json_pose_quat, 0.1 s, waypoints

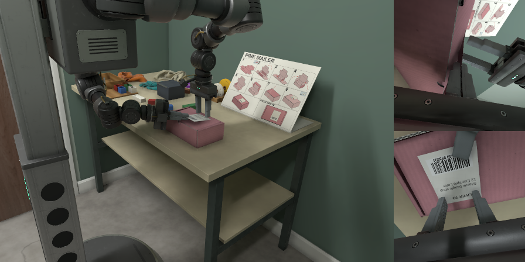R 473 -9 96, 5 0 -100, -9 100 0, 44. L 397 6 87, 91 -38 -14, 16 1 99, 0. Base. Camera -177 -891 521, 52 74 -42, 83 -56 3
{"right": {"position": [0.473, -0.009, 0.096], "rotation": [0.027, -0.047, 0.999, 0.001], "gripper": 0.044}, "left": {"position": [0.397, 0.006, 0.087], "rotation": [0.558, 0.613, 0.441, 0.345], "gripper": 0.000}, "base": [0.000, 0.000, 0.000]}

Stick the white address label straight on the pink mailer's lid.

{"right": {"position": [0.471, -0.008, 0.087], "rotation": [0.028, -0.047, 0.998, 0.001]}, "left": {"rotation": [0.560, 0.611, 0.443, 0.343]}, "base": [0.000, 0.000, 0.001]}
